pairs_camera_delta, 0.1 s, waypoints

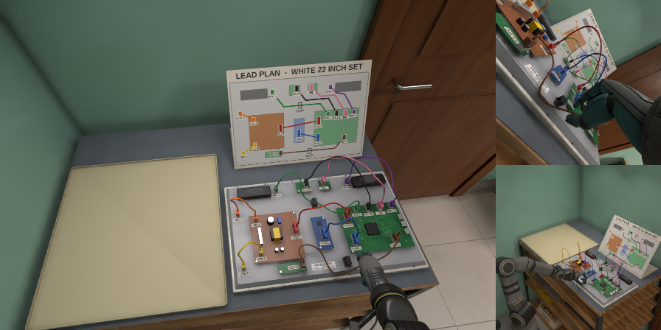R 269 241 688, 17 25 95, -15 -95 27, 7, tips 13 25 105, 13 54 105, 5 36 62. Base. Camera 1601, 0 -59 -81

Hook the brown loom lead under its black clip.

position x=+0 y=+1 z=+5 rotation rx=+0.0 ry=-0.1 rz=+0.1 grip=+1 thumb thumb_x=+0 thumb_y=-1 thumb_z=+0 index index_x=+0 index_y=+1 index_z=+0 middle middle_x=+0 middle_y=+0 middle_z=+0 | base forward=+0 left=+0 turn_left=+0.0
